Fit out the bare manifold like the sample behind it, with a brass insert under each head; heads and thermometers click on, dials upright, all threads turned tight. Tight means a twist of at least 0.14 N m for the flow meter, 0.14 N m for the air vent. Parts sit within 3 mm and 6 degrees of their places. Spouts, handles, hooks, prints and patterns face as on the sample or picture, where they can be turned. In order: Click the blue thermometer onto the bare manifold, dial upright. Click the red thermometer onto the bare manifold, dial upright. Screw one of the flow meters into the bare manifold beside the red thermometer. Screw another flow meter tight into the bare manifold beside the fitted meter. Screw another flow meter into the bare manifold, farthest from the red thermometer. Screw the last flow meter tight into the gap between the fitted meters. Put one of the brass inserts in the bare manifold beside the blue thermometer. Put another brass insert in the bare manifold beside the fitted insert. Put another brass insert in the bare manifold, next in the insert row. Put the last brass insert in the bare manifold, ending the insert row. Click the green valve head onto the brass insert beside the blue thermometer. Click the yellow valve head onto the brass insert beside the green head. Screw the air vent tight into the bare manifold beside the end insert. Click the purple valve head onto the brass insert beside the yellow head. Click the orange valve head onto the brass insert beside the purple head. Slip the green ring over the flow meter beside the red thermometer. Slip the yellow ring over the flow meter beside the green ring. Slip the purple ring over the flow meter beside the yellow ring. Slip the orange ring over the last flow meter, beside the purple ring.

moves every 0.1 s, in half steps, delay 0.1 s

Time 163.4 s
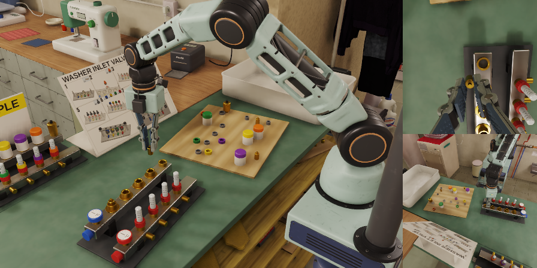C531 R455657489500600501596501471014e515551436

R463476399
R463480402
R464490409
R469498418
R480510443
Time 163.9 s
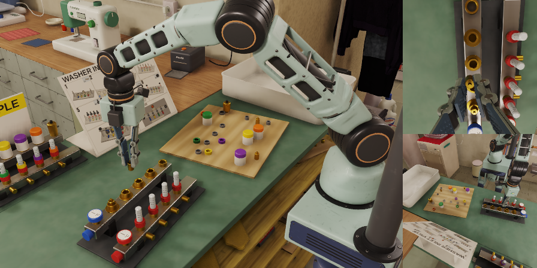C531 R445652460500600500596500471014e516549421

R488518468
R495516488
hold
R500500500
hold
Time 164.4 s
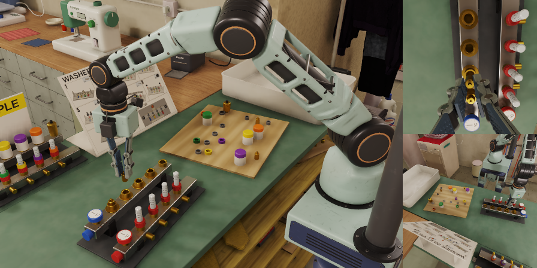C531 R443655456500600500596500471014e515550420

R500502500
R499516496502500499500
R498532494
R498536494
R500534497
R499526498
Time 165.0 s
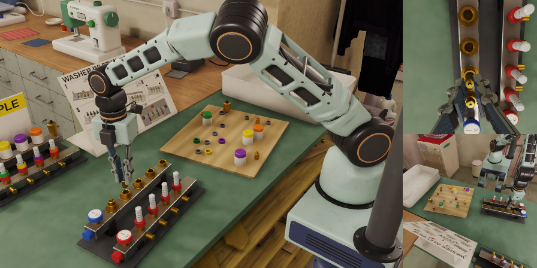C531 R443660455501600500596500471014e513553419

R499522498
R500520500e492512494
R501518502
R502510499
hold
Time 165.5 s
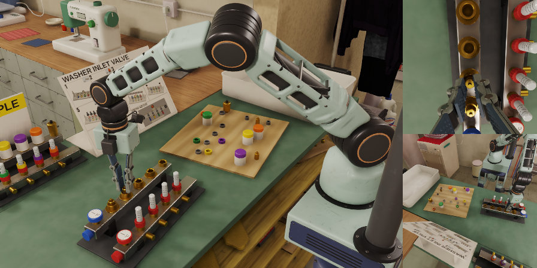C531 R443667455500600500596500471014e511556419

R500500500
hold
hold
hold
R500500500500498500517
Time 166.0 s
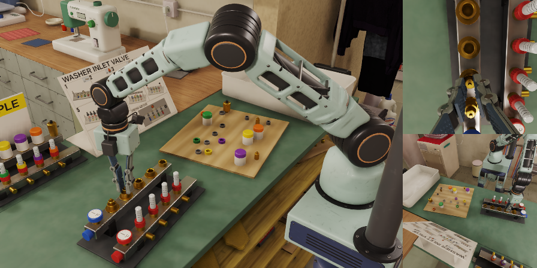C531 R443667455500600500596500471014e511556418

hold
R500500500500500500500
hold
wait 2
R500490500
R500472500
